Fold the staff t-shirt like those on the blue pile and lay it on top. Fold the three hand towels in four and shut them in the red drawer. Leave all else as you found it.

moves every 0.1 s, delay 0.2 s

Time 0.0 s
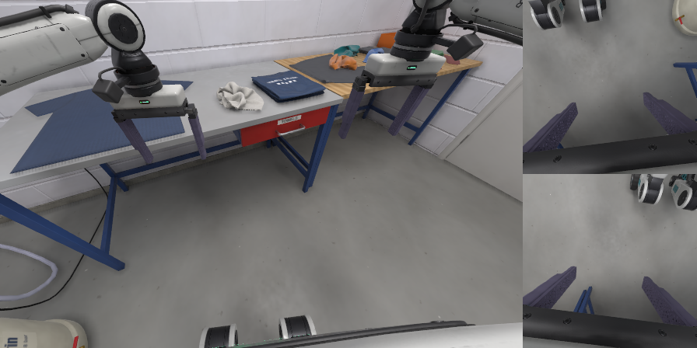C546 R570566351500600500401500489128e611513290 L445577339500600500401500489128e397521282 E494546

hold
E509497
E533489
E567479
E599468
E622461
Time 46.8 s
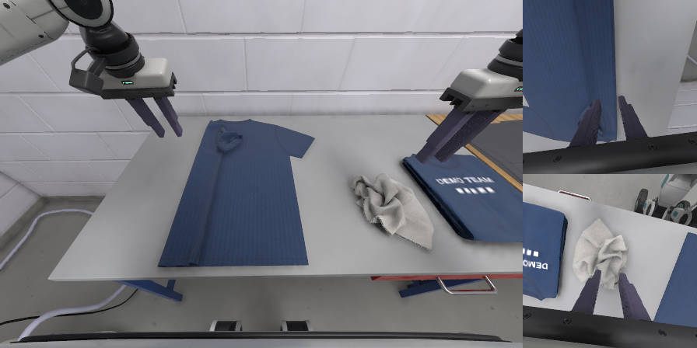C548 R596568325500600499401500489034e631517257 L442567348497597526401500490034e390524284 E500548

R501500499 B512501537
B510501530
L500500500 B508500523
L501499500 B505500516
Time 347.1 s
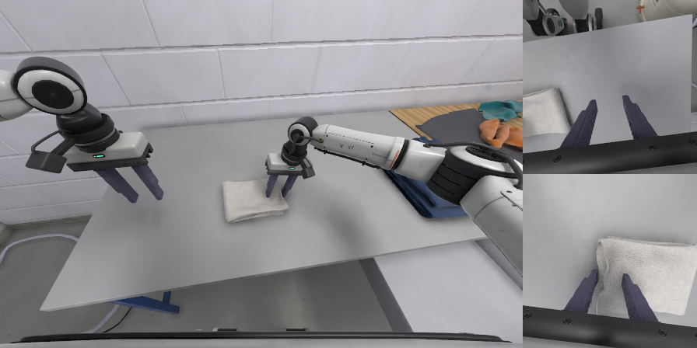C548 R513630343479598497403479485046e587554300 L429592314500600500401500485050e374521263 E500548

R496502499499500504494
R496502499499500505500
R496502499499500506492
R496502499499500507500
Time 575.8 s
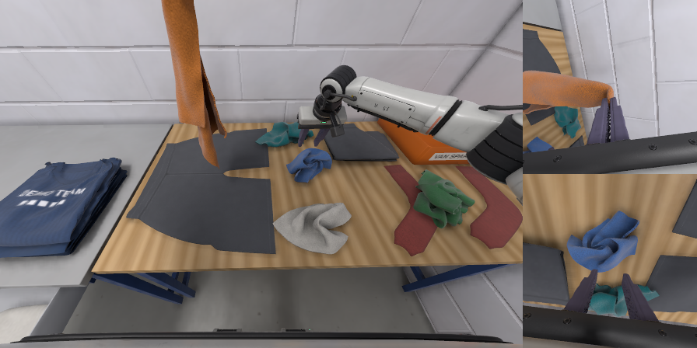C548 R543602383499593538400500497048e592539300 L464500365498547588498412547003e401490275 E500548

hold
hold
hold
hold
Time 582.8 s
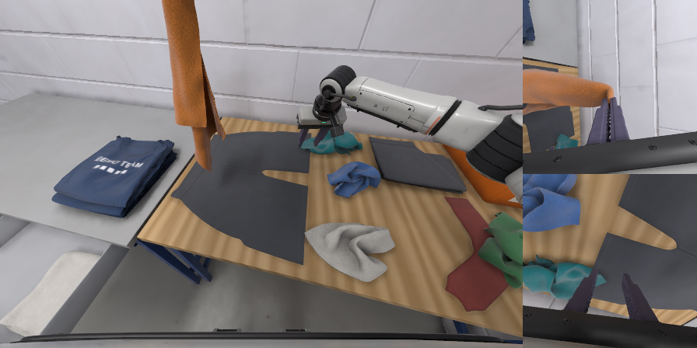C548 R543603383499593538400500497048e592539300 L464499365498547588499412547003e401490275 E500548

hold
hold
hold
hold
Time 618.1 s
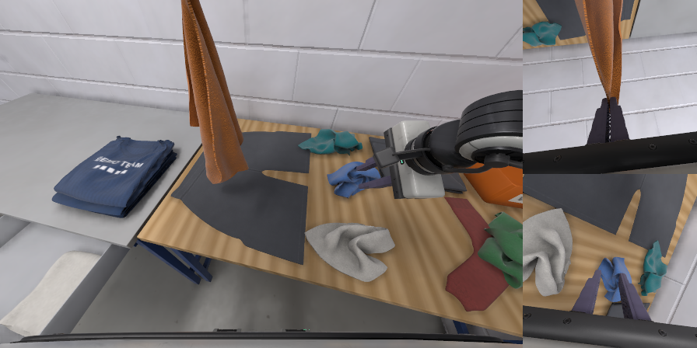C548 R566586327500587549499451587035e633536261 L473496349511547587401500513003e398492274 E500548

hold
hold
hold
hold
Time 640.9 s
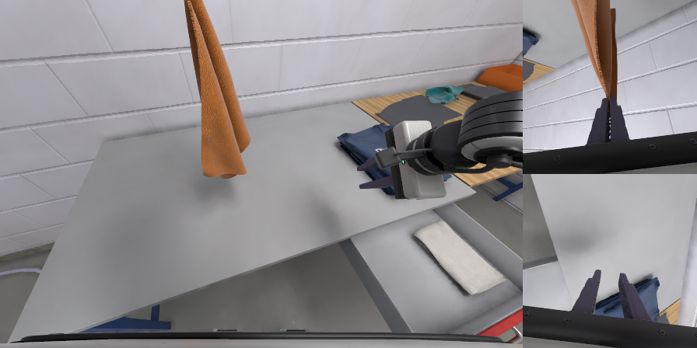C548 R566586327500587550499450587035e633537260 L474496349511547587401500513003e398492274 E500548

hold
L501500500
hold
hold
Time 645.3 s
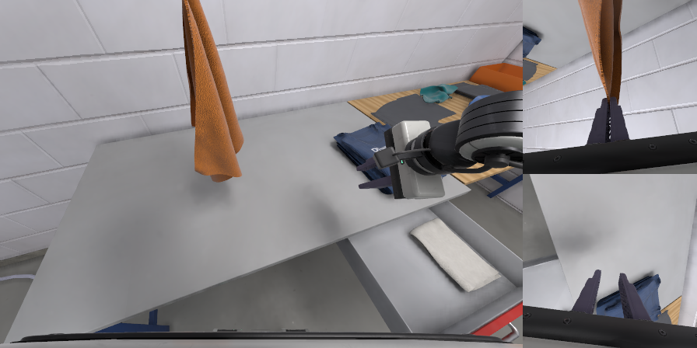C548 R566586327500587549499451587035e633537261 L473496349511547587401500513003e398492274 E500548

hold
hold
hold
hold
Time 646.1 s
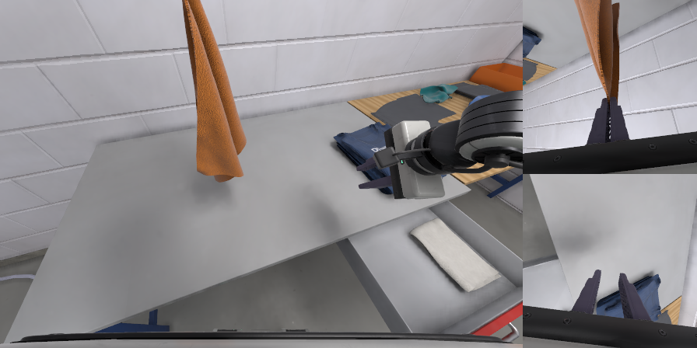C548 R566586327500587549499451587035e633537261 L473496349511547587401500513003e398492274 E500548

hold
hold
hold
hold
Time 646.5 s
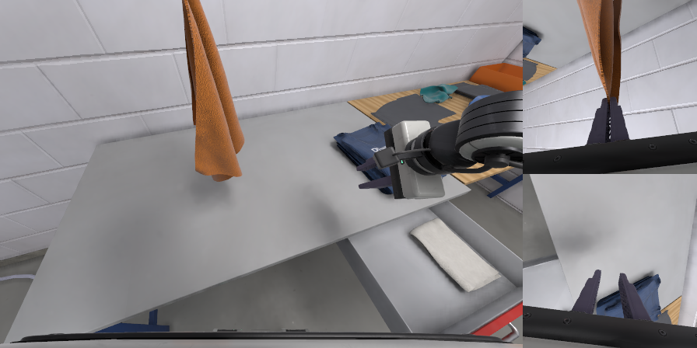C548 R566586327500587549499451587035e633537261 L473496349511547587401500513003e398492274 E500548

hold
hold
hold
hold
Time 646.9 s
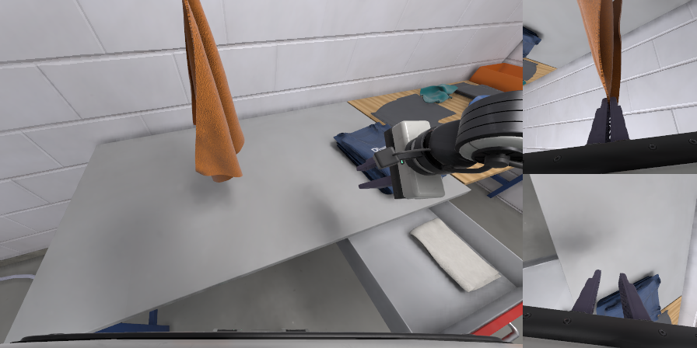C548 R566586327500587549499451587035e633537261 L473496349511547587401500513003e398492274 E500548

hold
hold
hold
hold
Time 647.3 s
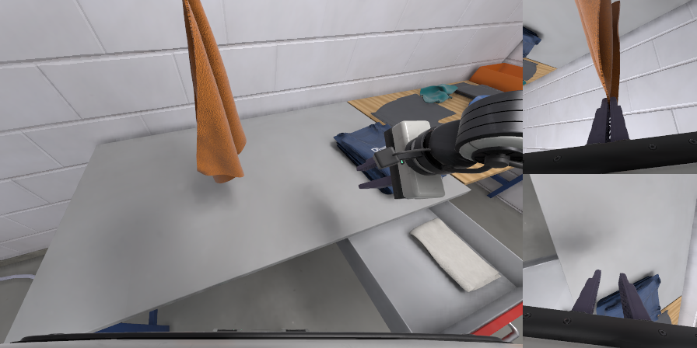C548 R566586327500587549499451587035e633537261 L473496349511547587401500513003e398492274 E500548

hold
hold
hold
hold
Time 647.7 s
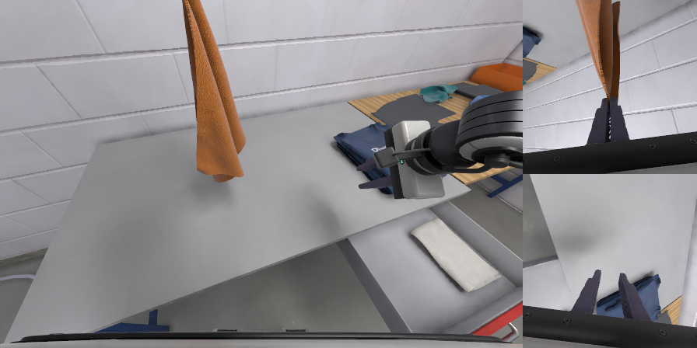C548 R566586327500587549499451587035e633537261 L473496349511547587401500513003e398492274 E500548

hold
hold
hold
hold
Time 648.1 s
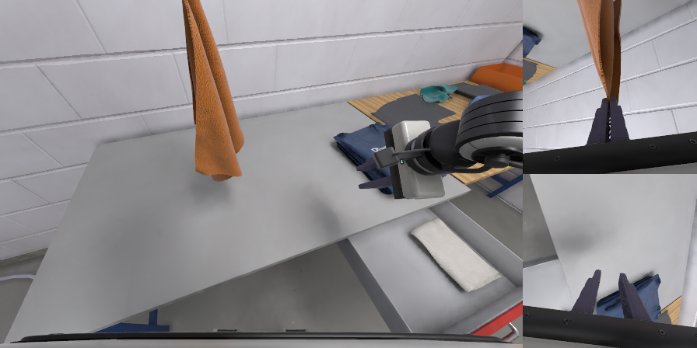C548 R566586327500587549499451587035e633537261 L473496349511547587401500513003e398492274 E500548

hold
hold
hold
hold
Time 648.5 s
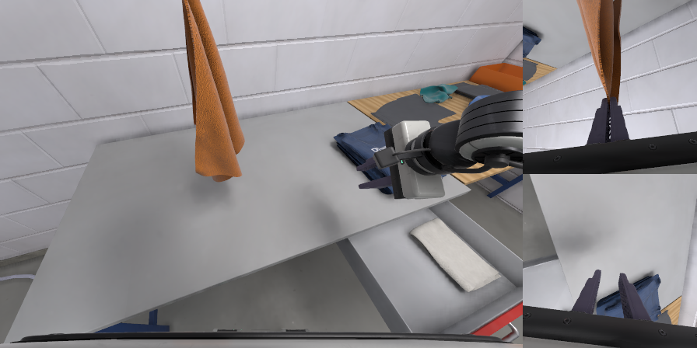C548 R566586327500587549499451587035e633537261 L473496349511547587401500513003e398492274 E500548

hold
hold
hold
hold
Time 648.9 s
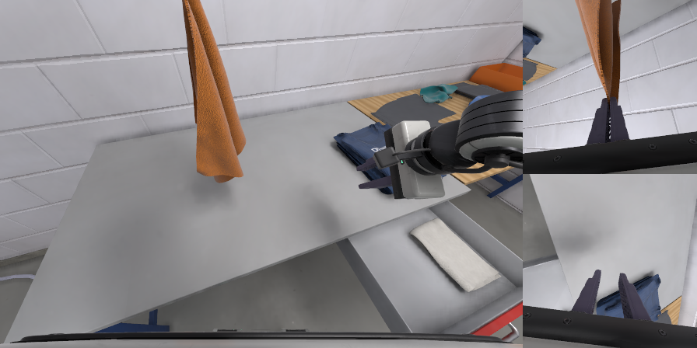C548 R566586327500587549499451587035e633537261 L473496349511547587401500513003e398492274 E500548

hold
hold
hold
hold
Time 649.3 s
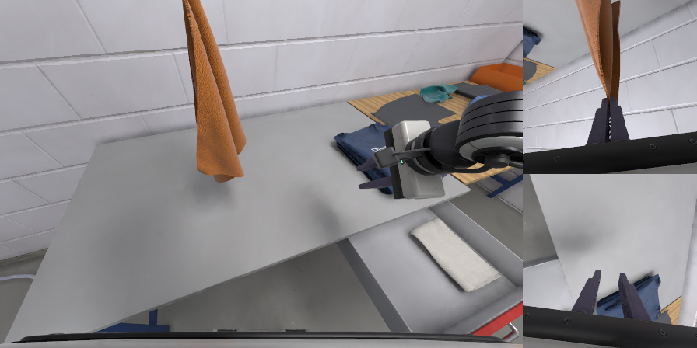C548 R566586327500587549499451587035e633537261 L473496349511547587401500513003e398492274 E500548

hold
hold
hold
hold
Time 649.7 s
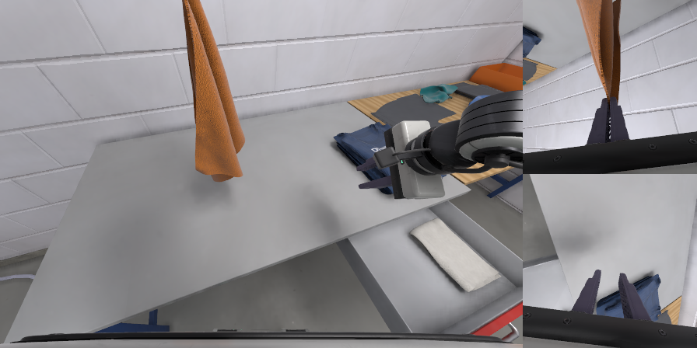C548 R566586327500587549499451587035e633537261 L473496349511547587401500513003e398492274 E500548

hold
hold
R496499500499500502500
R490499500499499505500
R485498500498499508500
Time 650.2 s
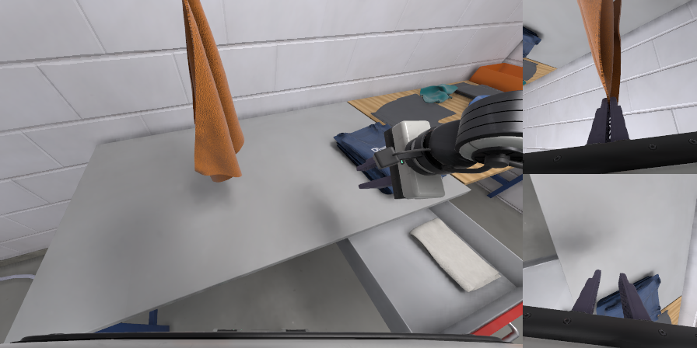C548 R565586327499587549500451587035e633537261 L473496349511547587401500513003e398492274 E500548

R482498499497499510500
R478496499497498512500
R475496499497497513503
R474496499497498514500
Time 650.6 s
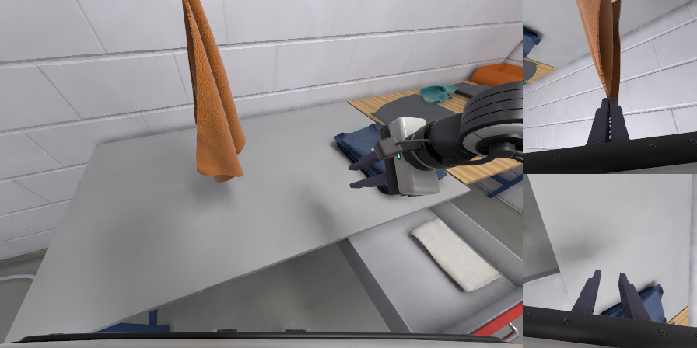C548 R559585327488588546504454589035e633537261 L473496349511547587401500513003e398492274 E500548

R474495499497498514500
R474495499497498514500
R474495499497498514500
R474495499497497514500
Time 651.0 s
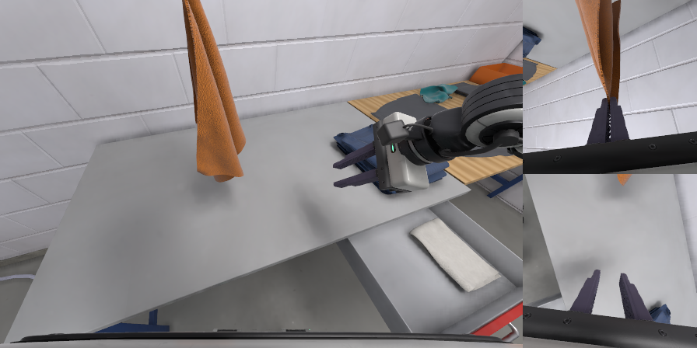C548 R547583326469586541510460591038e633538261 L473496349511547587401500513003e398492274 E500548

R474495499496497514500
R474495499496498514500
R474494499497498514503
R475494499497498514500e500502501
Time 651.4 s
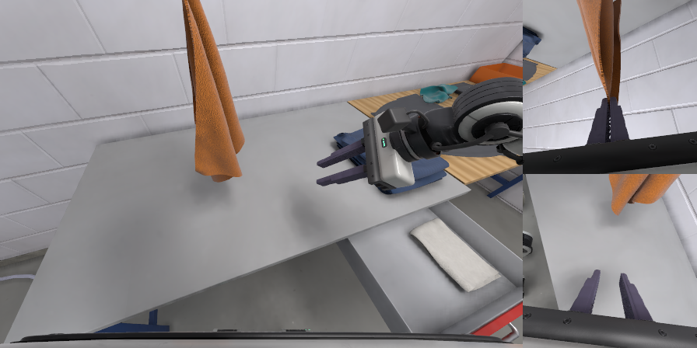C548 R536581325450579534514468594038e632540262 L473496349511547587401500513003e398492274 E500548

R475494499497498514500e499503502
R475493499497498514500
R475494498497498514500
R474494498497497514500
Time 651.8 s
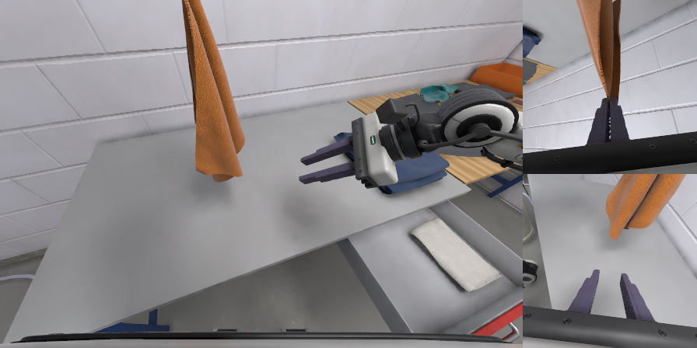C548 R523577325431567528518478596041e631542264 L474496349511547587401500513003e398492274 E500548

R475493499496497514500
R479494500497498513500
R483495499498499511500
R487496499498499508500
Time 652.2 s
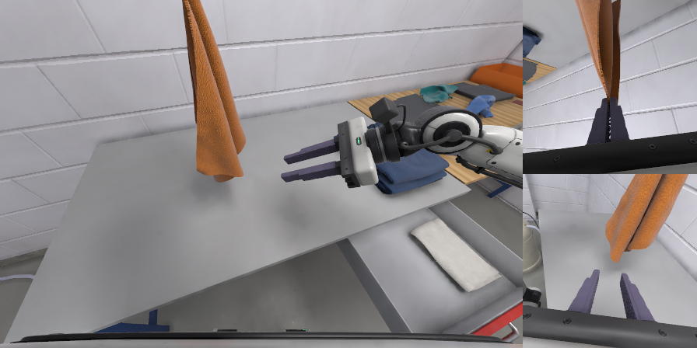C548 R513575324418553522518487598041e629547266 L473496349511547587401500513003e398492274 E500548

R490497499499499505500
R495498500500500503500
hold
R500500500500500500500
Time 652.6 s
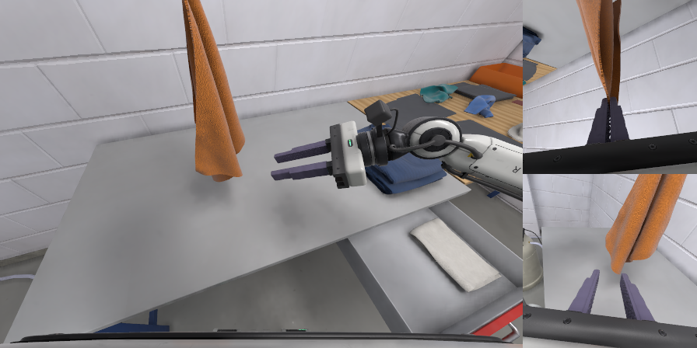C548 R508573324414546520517490598041e628549267 L473496349511547587401500513003e398492274 E500548

hold
hold
R500500500499501500500 L500500501500498500500
R499500501499503500500 L499500502500496500500
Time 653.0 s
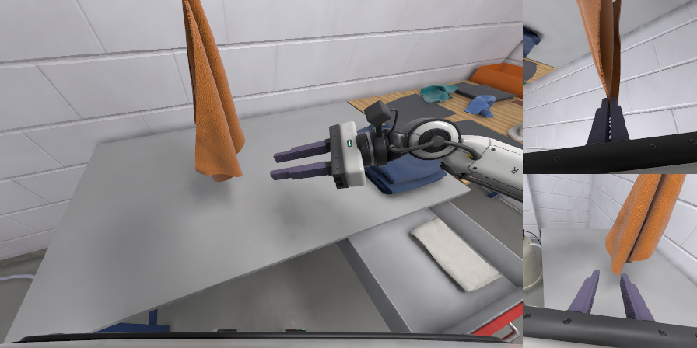C548 R508573324413546520518490598041e628550267 L473496349511547587401500513003e398492274 E500548

R499500502499505499500 L499500504500494500500
R498500503499506499500 L498501505499493500500
R498500504499508499500 L498501505499491500500
R497500503498509499500 L497501506499490499500
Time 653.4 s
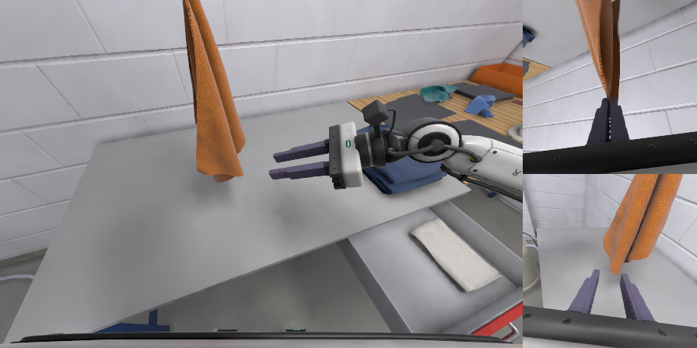C548 R508573325415547524523491597041e628549268 L473496350505548588400500506003e400491275 E500548

R497500503498509499500 L497501506499489499500
R497500504498509499500 L497501507499489499500
R498500504498509499500 L498501507499489500500
R498500504498509499500 L497501506499489500500
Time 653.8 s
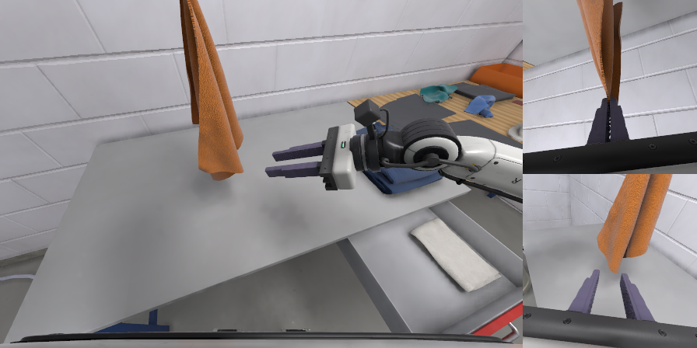C548 R506573327420549535537494593041e627547269 L472497353491550586401502489003e409487277 E500548

R498500503498509499500 L497501505499489500500
R498500504498509499500 L497501506500489499500
R498500503498509500500 L498501506500489499500e520493502
R498500504498509500500e493500509 L498502506499489500500
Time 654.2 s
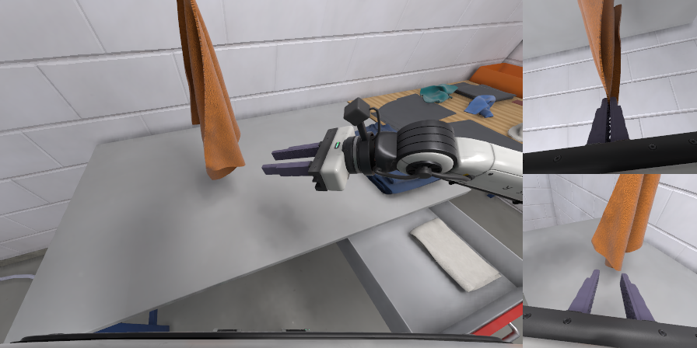C548 R505573328427552544549496587041e625548273 L470497356477551583404502472003e417484280 E500548

R497500503498508499500 L498500505499489500500
R498500503498509499500 L497501505499489499500
R498500504498509499500 L497502505499489500500e521495501
R498499504498509499500 L498501505499489500500e523492497
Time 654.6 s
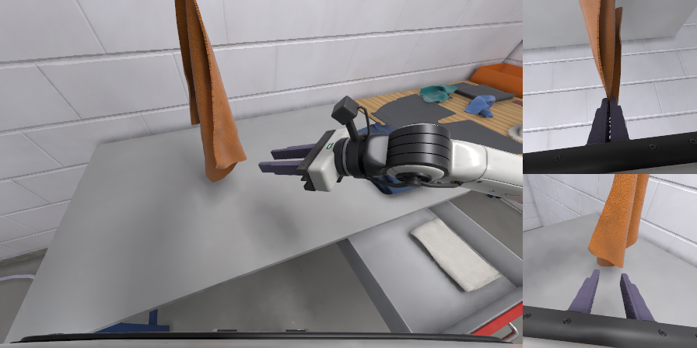C548 R504573330432553551559497581041e622548276 L470498358465552578409502458003e424483281 E500548

R498499503499509499500 L498500505499489500500e523494498
R498500503499509499500 L498501505499489499500e523496499
R498501503498509499500 L498501505499489499500e524496498
R498500503498509499500 L498501505500490500500e524499500
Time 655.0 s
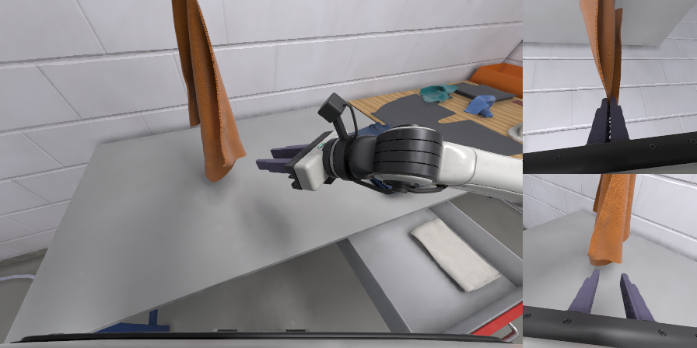C548 R504573331442556559571498571041e616550283 L468499361452555569419501442003e436480281 E500548

R499500503498509499500 L498501505500490500500e524503503
R498500503498509499500 L498501505499489500500
R498500503498509499500 L498501505499489499500
R499500503498508499500 L498501504499489500500
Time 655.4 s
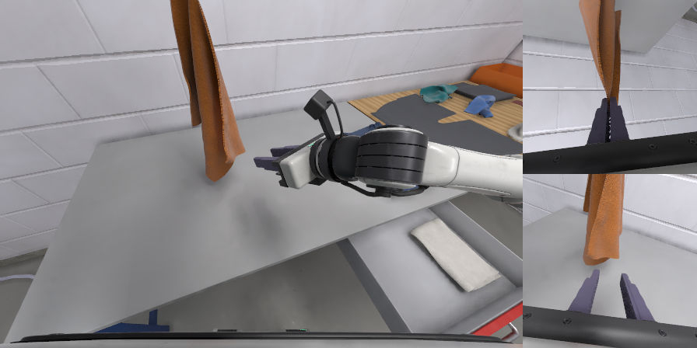C548 R503573333451559565580500560041e609550289 L467499363442556559429501429003e447481282 E500548

R499500502498507499500 L499501504499491500500
R499500502499507499500 L500501503500492500500
R499500501499505499500 L499500503500494500500
R499500501499503499500 L499500502500496500500
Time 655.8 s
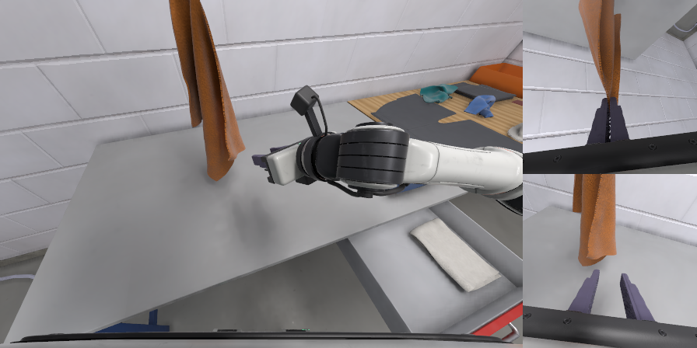C548 R502573334459561568586500552041e604550292 L467500364435557550439500421003e456484283 E500548

R499500501500502500500
hold
hold
hold
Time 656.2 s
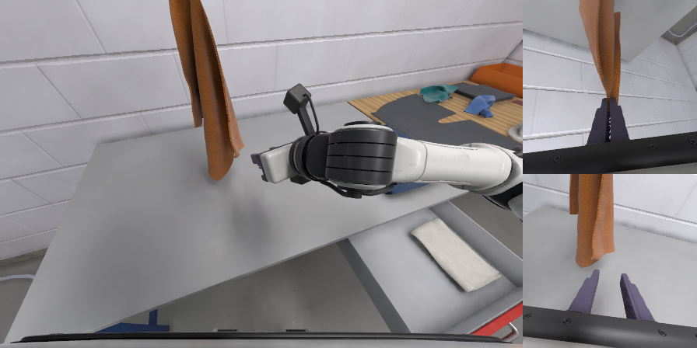C548 R502573334463561570588500547041e600550295 L467500365433557547443500418003e462487284 E500548

hold
hold
hold
hold
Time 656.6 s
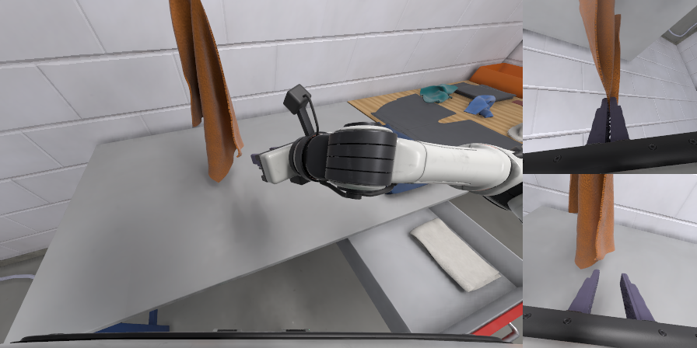C548 R502573334463561570588500548041e600550295 L467500365433557547443500418003e462487284 E500548

hold
hold
hold
hold
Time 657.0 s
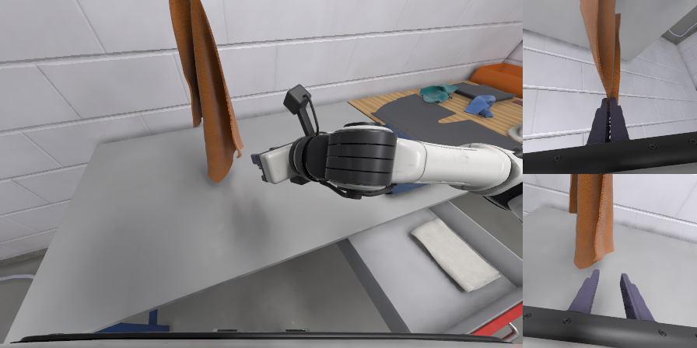C548 R502573334463561570588500548041e600550295 L467500365433557547443500418003e462487284 E500548

hold
hold
hold
hold
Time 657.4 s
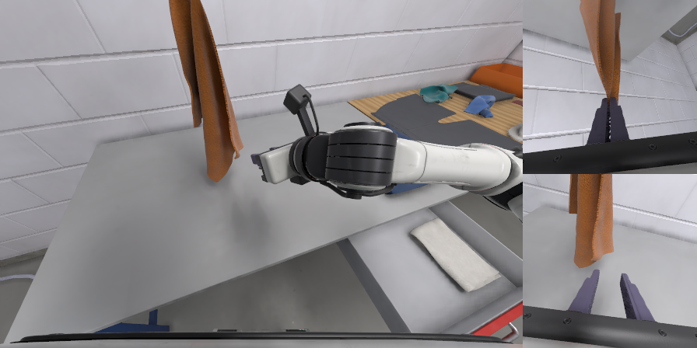C548 R502573334463561570588500548041e600550295 L467500365433557547443500418003e462487284 E500548

hold
hold
hold
hold
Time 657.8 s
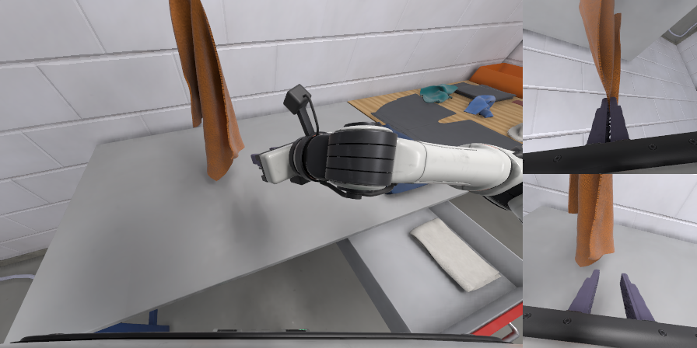C548 R502573334463561570588500548041e600550295 L467500365433557547443500418003e462487284 E500548

hold
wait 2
R495500500501502500500
R490501501502504500503
R484501502504506501500
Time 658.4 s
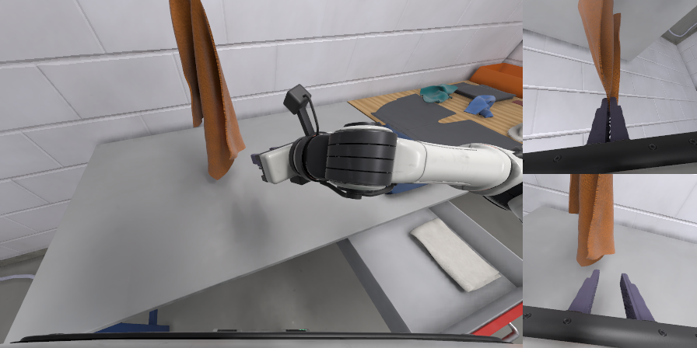C548 R502573334463561570588500547041e600550295 L467500365433557547443500418003e462487284 E500548

R480501502505508501500
R478501502506510501500e458495516
R478501503507511501500e455487515
R479502503508512501500e455485513
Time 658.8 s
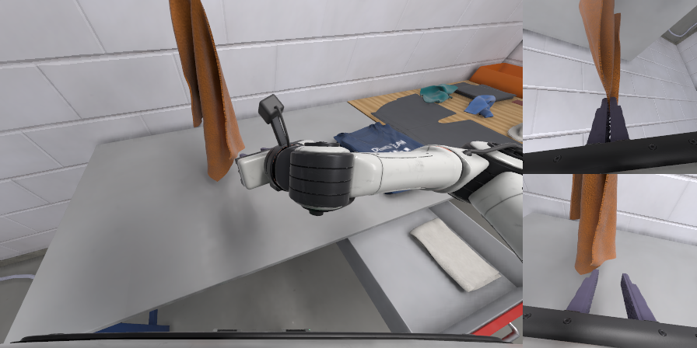C548 R494574335470557577593498538044e588552300 L467500365433557547443500418003e462487284 E500548

R481503503507512501500e455487509
R483502502507511501500e456488505
R486502502507511501500e459489502
R489503502507512502500e462490500
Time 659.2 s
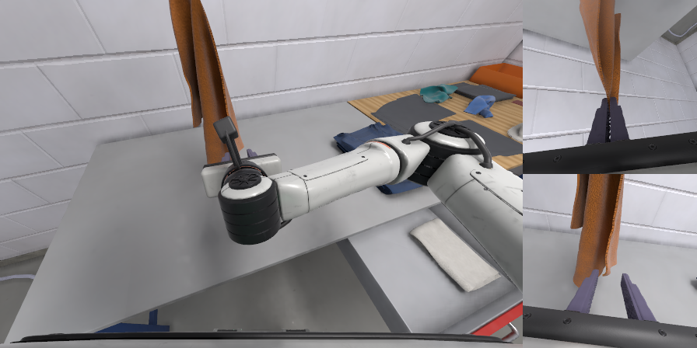C548 R485575336484547587598497520044e568546305 L467500365433557547443500418003e462487284 E500548

R490503502507512502503e464491498
R493504502507511501500e466491496
R496504502507511501500e467491494
R498504502506510501500e472488494
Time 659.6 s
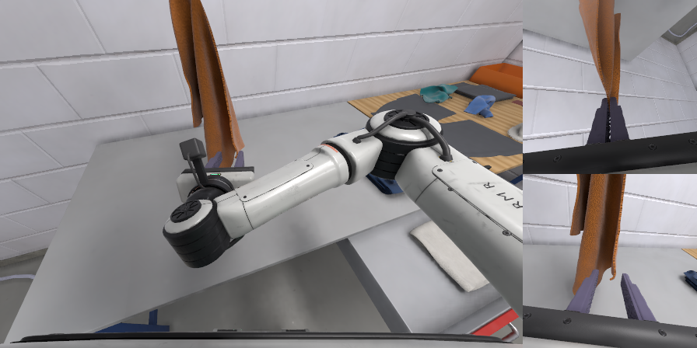C548 R480576337499536593600498502046e551542305 L467500365433557547443500418003e462487284 E500548

R500504504505508501500e476481493
R502505511503505500500e484481495
R502507519501502500500e496482498
R503507523e500485499
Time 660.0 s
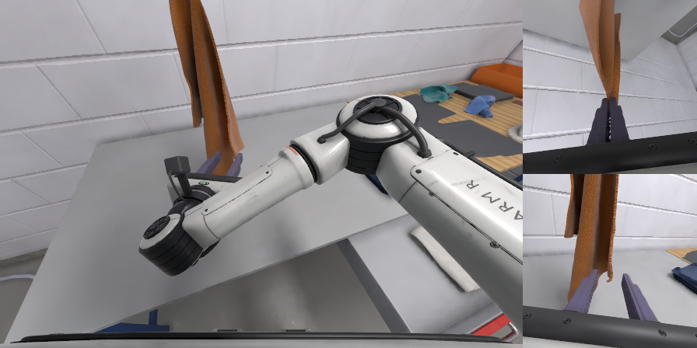C548 R480578339512527595599500488047e538536302 L467500365433557547443500418003e462487284 E500548

R503506522e503488500
R503504518e505492501
R503503513
R502502507
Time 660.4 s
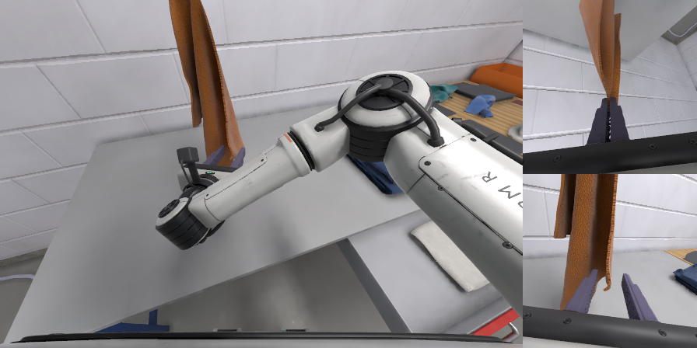C548 R481581349513527595599500487047e537529302 L467500365433557547443500418003e462487284 E500548

hold
hold
hold
hold
hold
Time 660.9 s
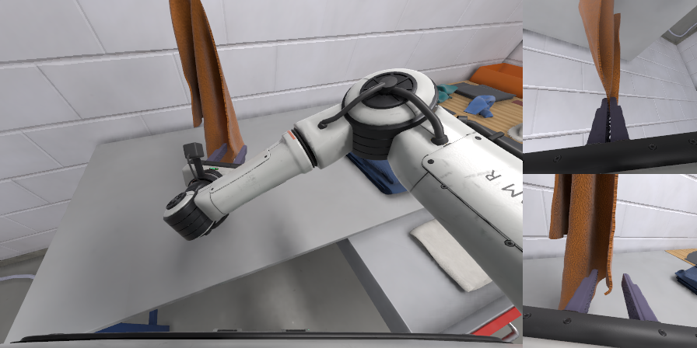C548 R482582351513527595599500487047e538529302 L467500365433557547443500418003e461487284 E500548

hold
R499500500
hold
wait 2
R500500499500500500488
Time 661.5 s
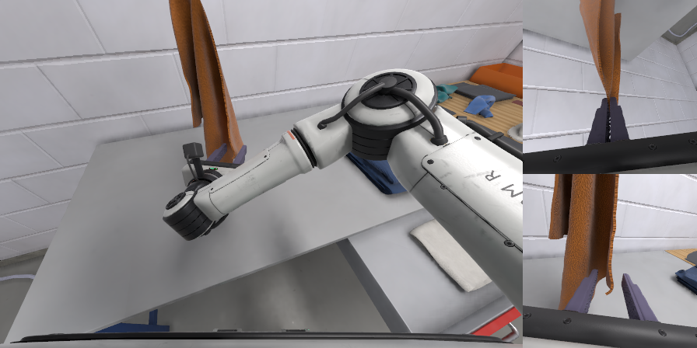C548 R481582351513527595599500487047e538529302 L467500365433557547443500418003e461487284 E500548

hold
R500500500
hold
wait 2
R500499500500500500488
